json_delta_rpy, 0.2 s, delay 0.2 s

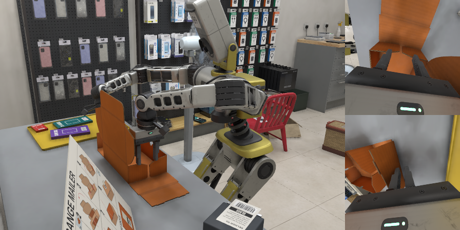R 495 -159 32, -8 47 -88, 16 -87 -48, 12. L 437 178 81, 2 0 -100, 98 17 2, 56. Base. Camera 735 1120 602, -36 -87 -34, -92 38 1

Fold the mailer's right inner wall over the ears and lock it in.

{"right": {"position": {"x": -1.6, "y": 12.5, "z": 17.4}, "rotation": {"roll": 0.4, "pitch": -0.1, "yaw": -0.2}}, "left": {"grip": 0.53}}
